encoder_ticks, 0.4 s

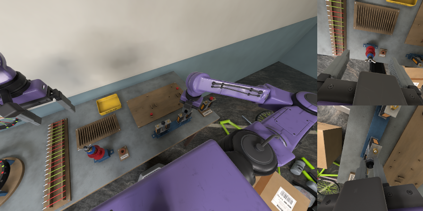R joints 90 95 89 141 -55 -109 -41, 329 -318 126, 0 0 -100, 85 53 0, 19. L joints 161 35 36 108 -12 -95 68, 442 201 312, 0 0 -100, 0 -100 0, 94. Torso joints 749. Base. Head -27 55. Camera 115 -33 626, 52 -26 -82, -45 -89 0
3075,3128,3066,3649,1420,807,1579,19,3875,2450,2455,3272,1914,967,2827,94,749,0,0,2048,1742,2670

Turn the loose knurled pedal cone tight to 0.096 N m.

3076,3128,3064,3650,1419,807,2303,11,3875,2450,2455,3271,1914,967,2827,94,749,0,0,2048,1741,2669
